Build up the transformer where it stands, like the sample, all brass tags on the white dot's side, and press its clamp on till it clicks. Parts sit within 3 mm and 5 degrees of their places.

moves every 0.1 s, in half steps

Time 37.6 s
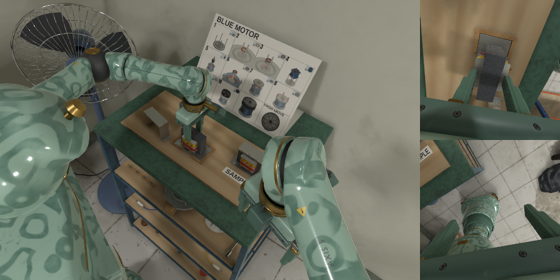C550 R530639307500600500558500418110e542602237 L495690407500600500438500422044e425639426

L488470504
L473470512500504500500
L447476526500508500500
L424480537500510500500
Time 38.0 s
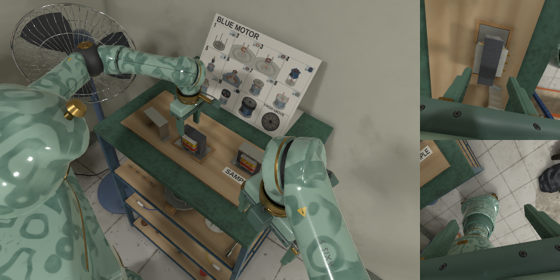C550 R530639306500600500558500418110e542602237 L489684410500600500436501424060e419635428

L409488543499512502500
L404494547499514502500
L409500543500514500500
L422502537500512500500
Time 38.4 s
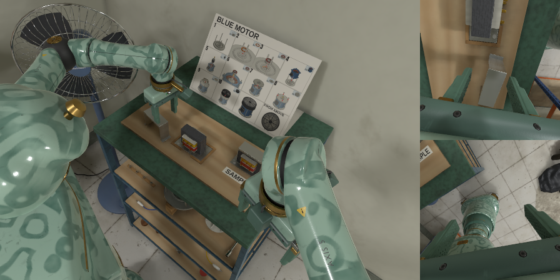C550 R530639307500600500558500418110e542602237 L470682420501600500429501430060e398634430

L447504524499508502500
L473504512
hold
L497500501500500500500
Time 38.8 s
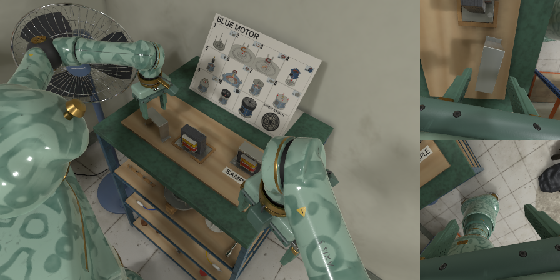C550 R530639306500600500558500418110e542602237 L463683423500600500426500433060e391634429

hold
hold
L502510501
L501522503
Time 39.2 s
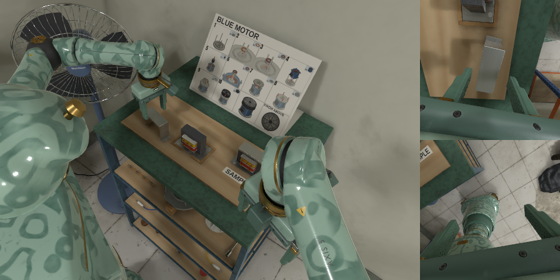C550 R530639306500600500558500418110e542602237 L463684424500600500426500433060e390634429

L499526502
L500524500500500500489
L500518500
L500510500
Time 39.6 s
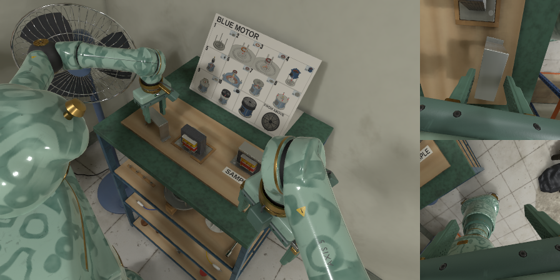C550 R530639307500600500558500418110e542602237 L463689424500600500426500433049e390637429

L500504500
hold
hold
L498498499500500500460
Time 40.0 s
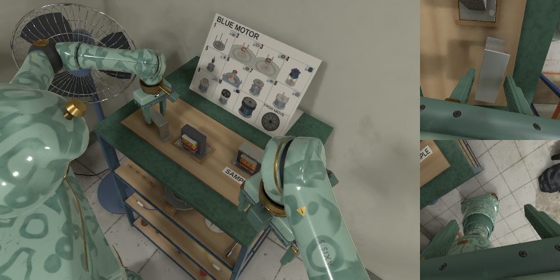C550 R530639307500600500558500418110e542602237 L463690424500600500426500433049e390637429

L498498499500500500460
L500498500500500500465
hold
hold
L499498497
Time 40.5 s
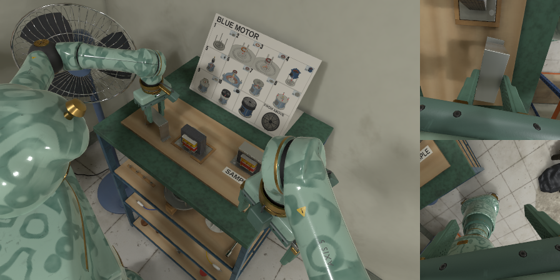C550 R530639307500600500558500418110e542602237 L463690424500600500426500433036e391637429

hold
hold
hold
L500480500
L500458500
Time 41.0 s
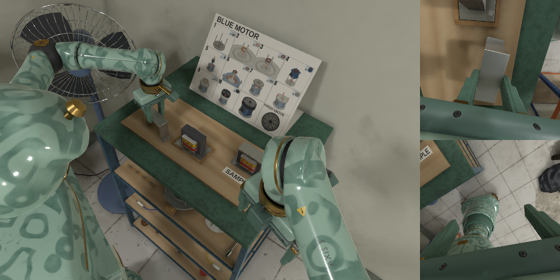C550 R530639307500600500558500418110e542602237 L463689424500600500426500433036e391636429

L505432498
L513418492500498500500
L532416481500494500500
L551424473500492500500
